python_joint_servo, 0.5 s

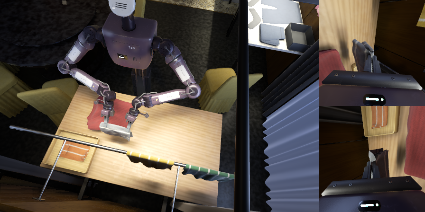R joints 36 42 -82 115 25 -72 -29, 497 -86 1057, 74 -2 -67, -67 0 -74, 4. L joints 48 48 -90 117 0 -59 0, 498 69 1057, 73 -18 -66, 67 0 74, 3. Torso joints 940. Base. Camera 878 317 2265, -45 -6 -89, -21 98 4
right.servo_j([0.621, 0.730, -1.439, 2.008, 0.434, -1.250, -0.509])
right.gripper.move(0.004)
left.servo_j([0.841, 0.836, -1.573, 2.037, 0.006, -1.022, -0.005])
left.gripper.move(0.003)
torso.move(0.940)
base.move(0.000, 0.000, 0.000)

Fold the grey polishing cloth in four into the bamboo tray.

right.servo_j([0.623, 0.730, -1.442, 2.009, 0.437, -1.251, -0.508])
right.gripper.move(0.000)
left.servo_j([0.842, 0.837, -1.576, 2.038, 0.009, -1.023, -0.007])
left.gripper.move(0.000)
base.move(0.010, -0.144, -0.002)
